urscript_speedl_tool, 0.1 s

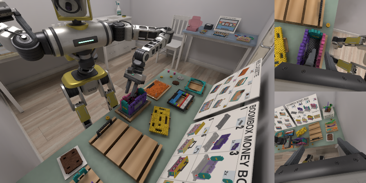R -353 129 358, 59 73 -35, -58 8 -81, 110. L -30 449 532, -28 89 -35, -78 0 63, 30. Base. Camera 1325, 2 64 77, 100 -3 0

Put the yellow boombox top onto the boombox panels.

speedl(in_tool([0.000, 0.000, 0.000, 0.00, 0.00, 0.00]), a=5) # right
rq_move(0) # right
speedl(in_tool([0.031, -0.150, -0.088, 0.15, -0.04, -0.32]), a=5) # left
rq_move(186) # left
set_base([0.000, 0.000, 0.00])
